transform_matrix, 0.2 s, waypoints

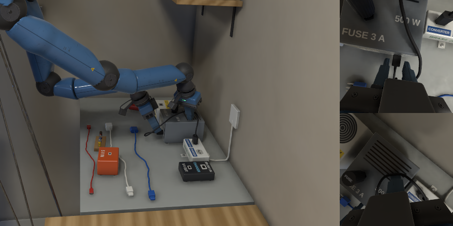R 694 99 112, 27 32 -91, 76 -65 0, 0. L 560 107 60, 48 1 -88, 0 -100 -1, 32. Base. Camera 274 -1398 782, 20 90 -39, 98 -19 7
right matrix: 0.586 0.763 0.273 0.694 0.691 -0.647 0.323 0.099 0.423 0.000 -0.906 0.112; gripper: 0.000
left matrix: 0.878 0.000 0.479 0.560 -0.005 -1.000 0.008 0.107 0.479 -0.010 -0.878 0.060; gripper: 0.032
base: 0.000 0.000 0.000

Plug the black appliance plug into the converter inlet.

right matrix: 0.589 0.763 0.268 0.690 0.693 -0.647 0.319 0.092 0.416 -0.002 -0.909 0.146
left matrix: 0.878 -0.001 0.479 0.508 -0.005 -1.000 0.007 0.114 0.479 -0.008 -0.878 0.155
base: 0.001 0.000 0.000
